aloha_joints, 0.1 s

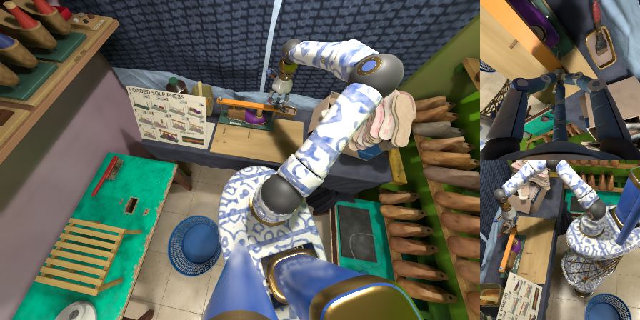R joints 62 53 60 92 130 -65 -73, 524 -201 948, 0 0 -100, -9 -100 0, 12, tips 0 -15 147, 12 8 146, -12 7 145. Torso joints 570. Base. Head -15 66. Camera -3 136 1571, 39 -10 -91, -26 -97 0
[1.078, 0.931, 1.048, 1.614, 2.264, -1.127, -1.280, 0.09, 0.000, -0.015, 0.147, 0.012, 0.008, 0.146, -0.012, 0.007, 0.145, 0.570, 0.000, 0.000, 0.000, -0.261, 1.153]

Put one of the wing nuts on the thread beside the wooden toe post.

[1.075, 0.936, 1.043, 1.616, 2.259, -1.121, -1.277, 0.00, -0.001, -0.006, 0.143, 0.005, 0.003, 0.142, -0.006, 0.002, 0.142, 0.570, 0.000, 0.000, 0.000, -0.261, 1.151]
